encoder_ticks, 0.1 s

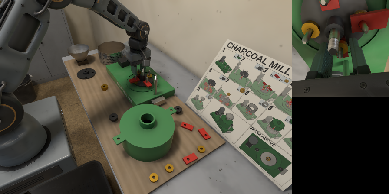R joints -18 38 90 0 52 -72, 542 160 93, 0 0 -100, -100 -1 0, 32. Torso joints 474. Base. Camera 243 -420 521, 37 64 -67, 87 -50 1
1839,2481,3075,2050,2635,1224,32,474,0,0,2048

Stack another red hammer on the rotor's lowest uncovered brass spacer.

1854,2444,3074,2050,2674,1271,32,474,0,0,2048
